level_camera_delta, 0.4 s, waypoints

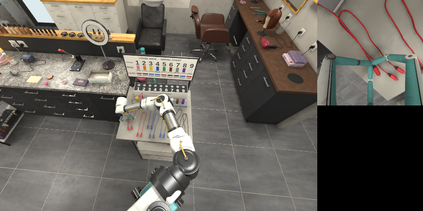R -283 1163 578, 0 100 2, 22 2 -98, 0, tips 0 0 167, 9 6 165, -7 4 166. Base. Head -42 57. Camera 2044, 0 85 53, 100 0 0

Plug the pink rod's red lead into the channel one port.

R527424525534495500500t500506496i492494497m505497497 B500500500 E500500
